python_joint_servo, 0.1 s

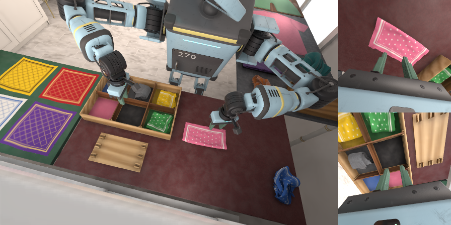R joints 144 60 -122 121 101 -78 -33, 418 -289 202, 1 1 -100, 100 -1 1, 29. L joints 117 44 -104 122 87 -79 -82, 404 172 124, 1 0 -100, 33 -94 0, 42. Torso joints 443. Base. Camera 785 -43 793, -51 -4 -86, -22 97 9
right.servo_j([2.513, 1.039, -2.128, 2.112, 1.769, -1.360, -0.582])
right.gripper.move(0.029)
left.servo_j([2.034, 0.766, -1.807, 2.134, 1.510, -1.382, -1.438])
left.gripper.move(0.042)
torso.move(0.443)
base.move(0.000, 0.000, 0.000)

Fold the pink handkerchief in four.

left.servo_j([2.001, 0.684, -1.812, 2.095, 1.487, -1.373, -1.442])
